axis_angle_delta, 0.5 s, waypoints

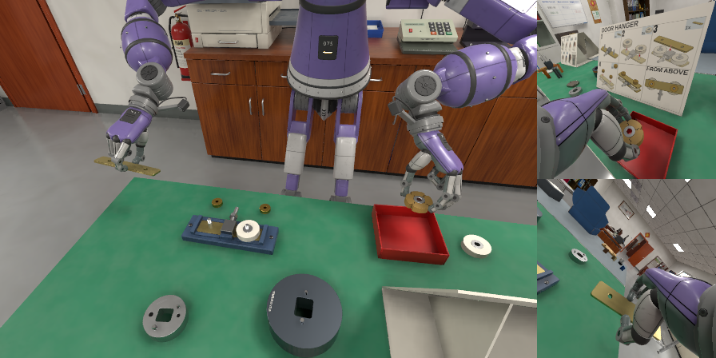R 477 -414 132, 38 -20 -91, 93 4 37, 17, tips 16 25 106, 18 68 109, 6 45 63, -10 43 56. L 426 234 100, 31 -22 -93, -58 -82 0, 45, tips 16 -15 124, 24 -76 125, 6 -76 125, -10 -43 56. Base. Camera 912 40 534, -74 -20 -65, -22 97 -5

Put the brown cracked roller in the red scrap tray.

right position: 0.0 0.0 0.1; gripper: 0.2; thumb: -0.1 0.6 -0.3; index: 0.1 -0.9 -0.5; middle: 0.0 0.0 0.0; ring: 0.0 0.0 0.0
left position: 1.7 -1.1 -2.8; gripper: 3.1; thumb: 0.0 -1.8 -0.3; index: -0.1 1.1 -0.2; middle: 0.0 0.7 -0.2; ring: 0.0 0.0 0.0
base: 0.0 0.0 0.0
